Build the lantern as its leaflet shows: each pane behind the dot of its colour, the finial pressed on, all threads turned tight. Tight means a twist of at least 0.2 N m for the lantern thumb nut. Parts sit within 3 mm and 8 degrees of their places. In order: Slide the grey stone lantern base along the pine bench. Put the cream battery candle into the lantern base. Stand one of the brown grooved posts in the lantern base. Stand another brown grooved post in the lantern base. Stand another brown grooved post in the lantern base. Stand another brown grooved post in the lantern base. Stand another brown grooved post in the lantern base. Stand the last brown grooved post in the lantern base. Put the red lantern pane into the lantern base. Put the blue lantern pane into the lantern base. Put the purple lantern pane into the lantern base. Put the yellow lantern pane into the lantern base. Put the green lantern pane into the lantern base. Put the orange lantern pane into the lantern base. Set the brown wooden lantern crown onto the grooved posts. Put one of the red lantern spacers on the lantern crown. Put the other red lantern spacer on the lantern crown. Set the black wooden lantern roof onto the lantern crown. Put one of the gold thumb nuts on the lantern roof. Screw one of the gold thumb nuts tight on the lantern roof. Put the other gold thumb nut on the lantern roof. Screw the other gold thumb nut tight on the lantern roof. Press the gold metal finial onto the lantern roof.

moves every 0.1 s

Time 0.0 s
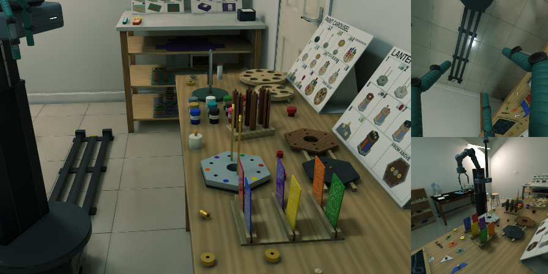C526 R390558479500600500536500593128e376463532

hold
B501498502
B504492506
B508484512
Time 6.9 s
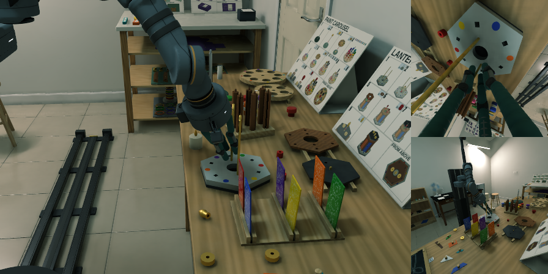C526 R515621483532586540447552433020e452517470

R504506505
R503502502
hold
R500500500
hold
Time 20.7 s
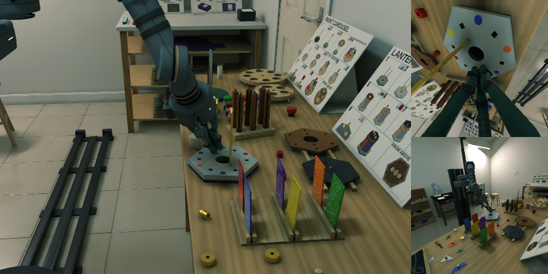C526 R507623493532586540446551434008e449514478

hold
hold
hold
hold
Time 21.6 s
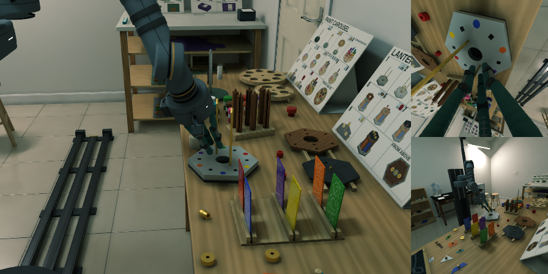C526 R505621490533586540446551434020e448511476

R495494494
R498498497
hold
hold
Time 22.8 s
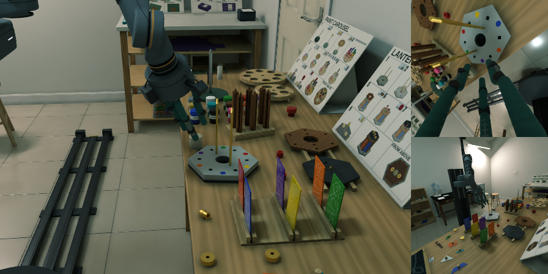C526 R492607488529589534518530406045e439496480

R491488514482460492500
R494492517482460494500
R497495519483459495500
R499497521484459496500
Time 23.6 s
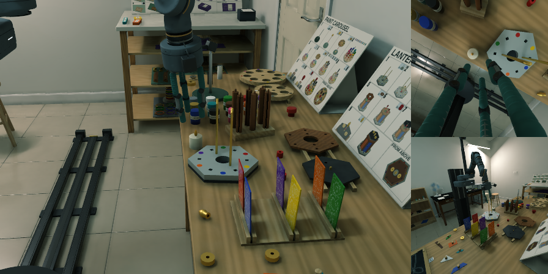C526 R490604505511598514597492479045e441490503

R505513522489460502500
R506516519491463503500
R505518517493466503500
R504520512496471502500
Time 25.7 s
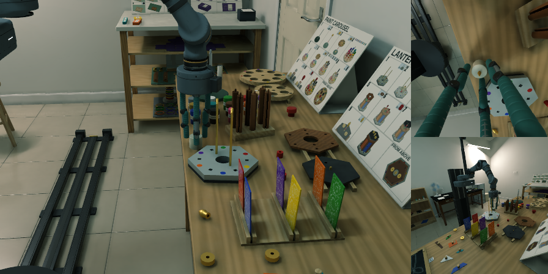C526 R493626516500600501582500557045e453510514

hold
R500499500500500500485
hold
hold
hold
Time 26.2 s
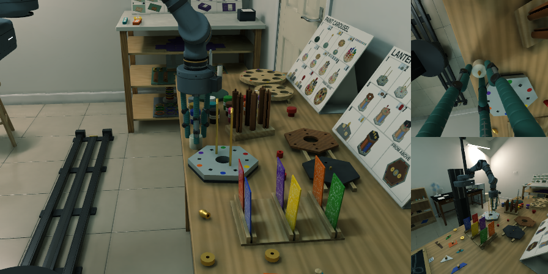C526 R493626516500600501582500557036e453510514

hold
R500498500
R499492499499500499500
R498484496499500498490
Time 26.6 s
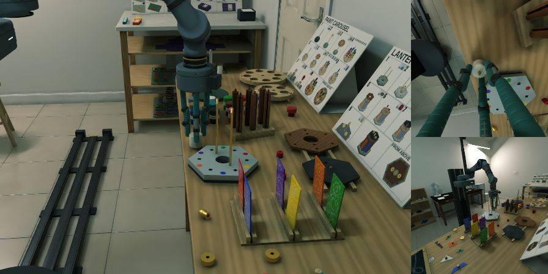C526 R493624515501600500582499557036e452508515

R496475487498500498500
R494470477497501499500
R495469467
R498471460498502502500
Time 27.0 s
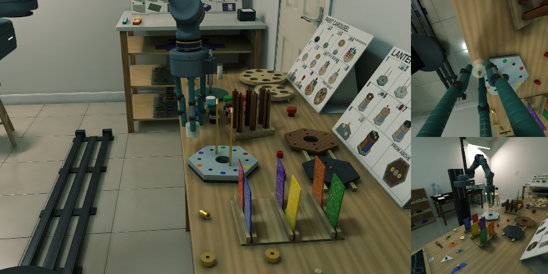C526 R491611504503600497583499556036e448497510

R501476456498502504500
R506481456498502504500
R512489460499502504500
R517498468500502503500
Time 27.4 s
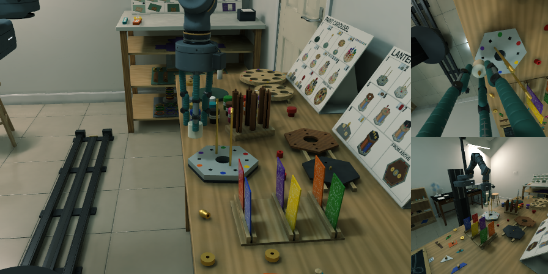C526 R495604486497600495584505554036e449495499

R522508479500502501500
R526516490501502500500
R527521501502502498500
R526523507503502497500
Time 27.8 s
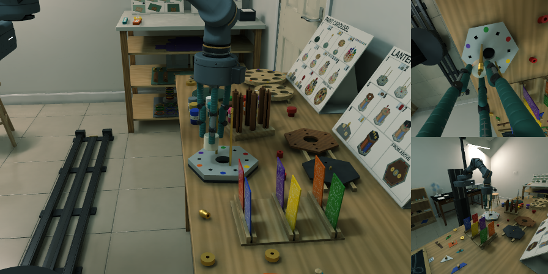C526 R506611483496600497586505551036e456508492

R523521509502501496500
R518517509502501496500
R510513507
R504510503
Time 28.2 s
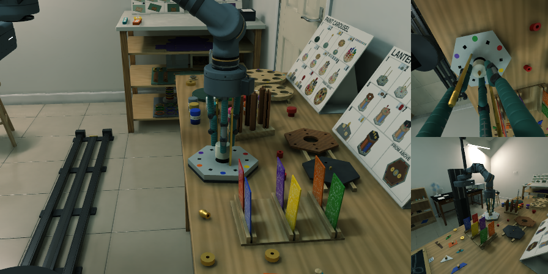C526 R512618486500600500587501550036e459518492

hold
R501501500
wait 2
R500501501
R500502500501500500500
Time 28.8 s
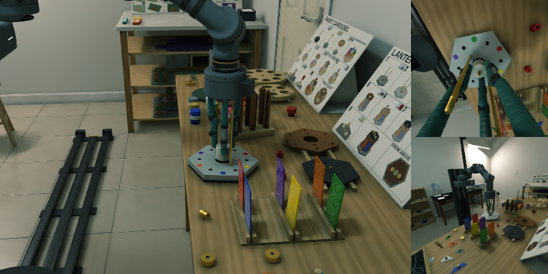C526 R512619486500600500587500550036e459520492

R500504500
R500505499
R500505500
R501504500
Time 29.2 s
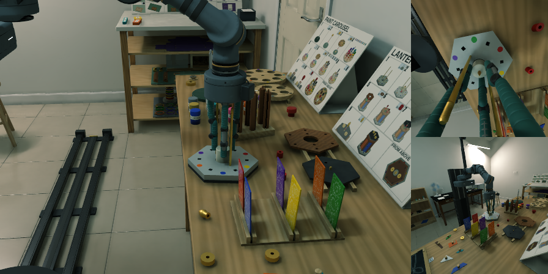C526 R512621486500600501587500550036e459521491

R500505500
R500505499
R500505500
R500505500
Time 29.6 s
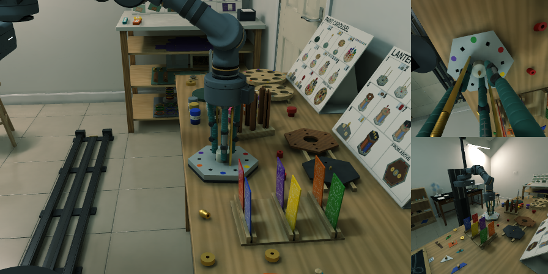C526 R512623486500600501587500550036e459523491

R500504500
hold
R500500500
hold
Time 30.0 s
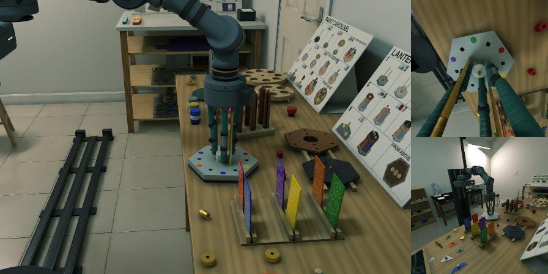C526 R512624486500600501587500550036e459524491

hold
hold
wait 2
R500500501500500500510
R500500501500500500508
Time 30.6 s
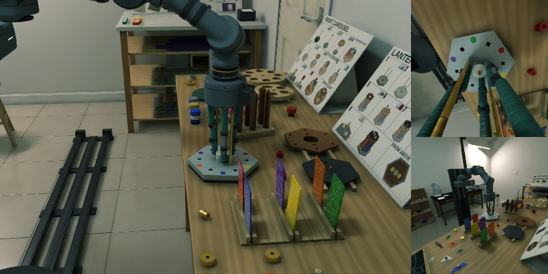C526 R512624486500600500587500550037e459524491

hold
hold
R500496500
R500487500
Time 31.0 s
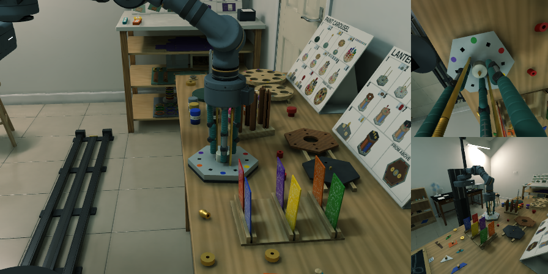C526 R512624486500600500587500550044e459523491

R499476500
R495466499501499499500
R492457501503498497500
R491451504504497496500
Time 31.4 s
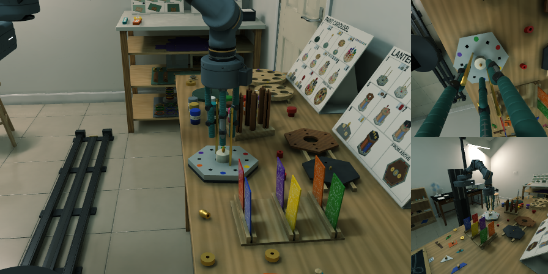C526 R510609486503600503586496551044e456508492

R492448509505495496500
R496450517506493497500
R502456527506490497500
R508465538507486497500
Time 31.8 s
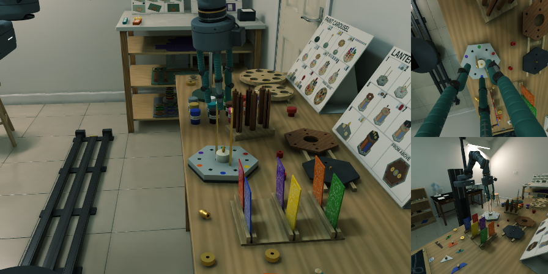C526 R509588493509599511579486559044e449490493

R514478545508484497500
R520491549509482496500
R522503549509482495500
R523511545509483494500
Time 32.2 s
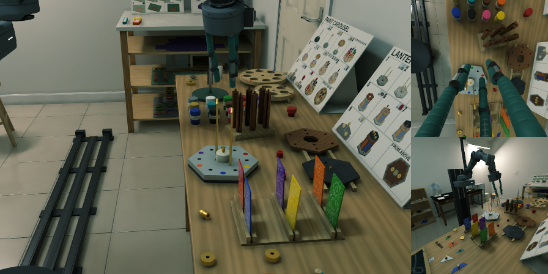C526 R516582514510596525561474575044e452494498

R521515540509485492500
R518516533509486491500
R514515525509488491500
R511513516509491491500
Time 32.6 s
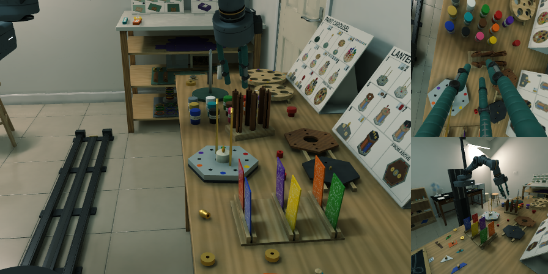C526 R523588529513591540540458582044e457504499

R508511510507494492500
R504511504504497495500
R501509502
hold
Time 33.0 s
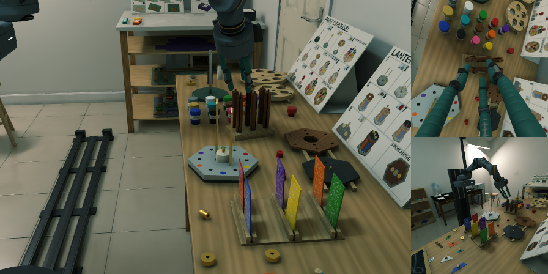C526 R525593532517587547531450581044e458507498

hold
hold
hold
R501506501500500499487
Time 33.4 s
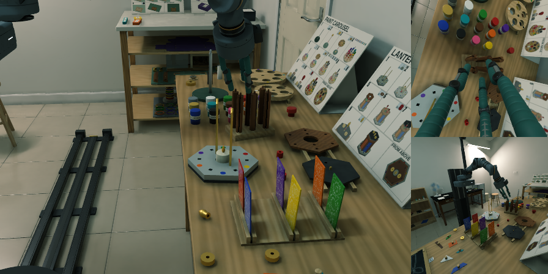C526 R525593532517587547531450581044e458507498

R501512502
R501515502
R501515502
R501512502
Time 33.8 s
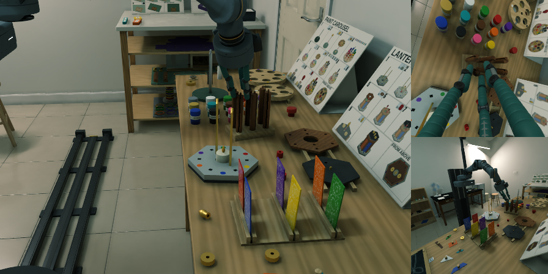C526 R525600533518587547531450581031e458511499

R501508501500500500500
R500504500
hold
hold
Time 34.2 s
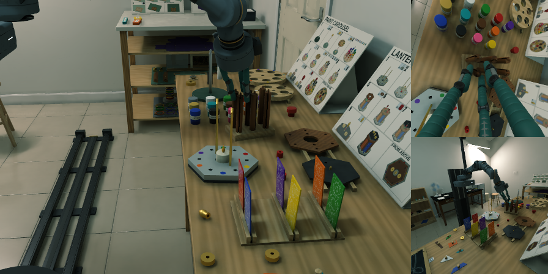C526 R525601533518586547531450581031e459513499

R500499501500500500487
hold
hold
hold
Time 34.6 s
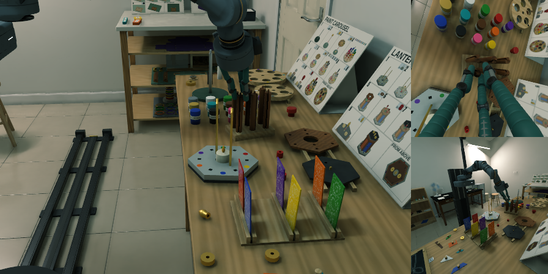C526 R525601533518587547531450581023e459513499

hold
R500498500
R500491500500500500505
R500483498
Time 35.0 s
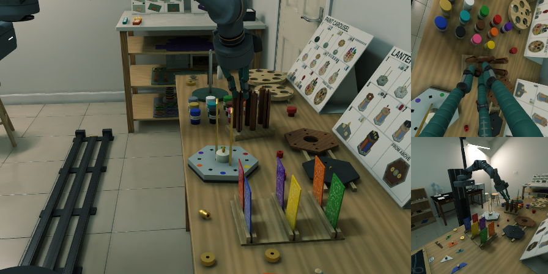C526 R525599533518586547531450581023e458512499

R501477488499505501500
R501475476498510503500
R501480464498512503500
R502487454498511502500
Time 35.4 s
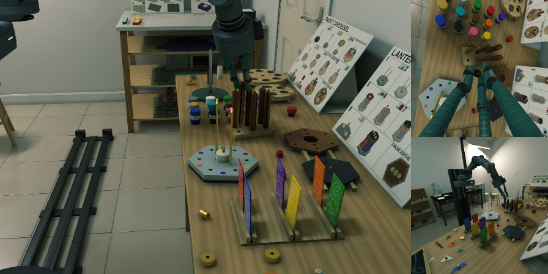C526 R526589521522588542544453577023e456503496

R503493449498509501500
R502496449499508501500
R502500452500508500500
R502503457500507500500
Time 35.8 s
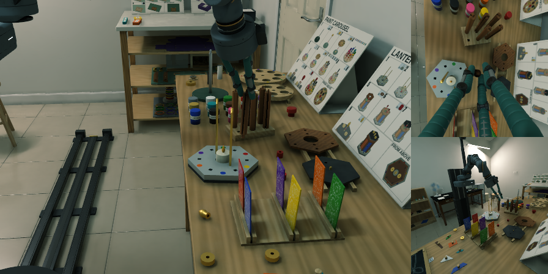C526 R527588500526589538553454571023e455500484

R501507464500507499500
R502508471501507498500e496505487
R502510479501506497500
R501512486501506497500
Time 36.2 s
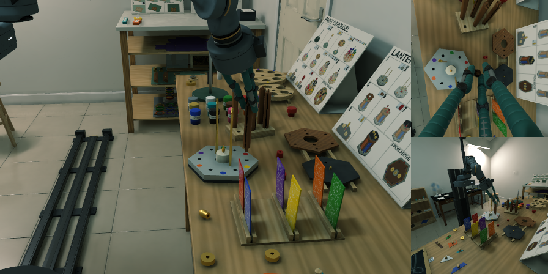C526 R528591489531587537558452566023e453503477

R501511493
R500509497500502499500
R500506500
hold
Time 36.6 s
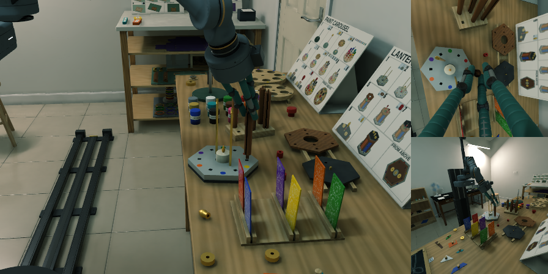C526 R528595487535587536560450563023e453504476

hold
hold
R500500500
R500502500
R500504500501499500500
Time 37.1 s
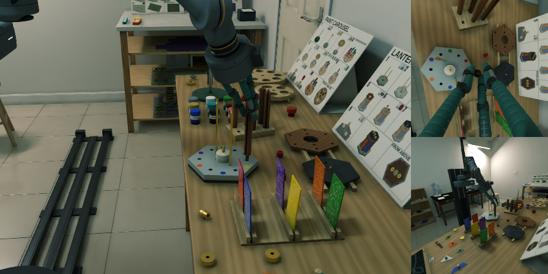C526 R528596487534587536559450563023e453504476

R500505500
R500504499
R500504499
R500506500
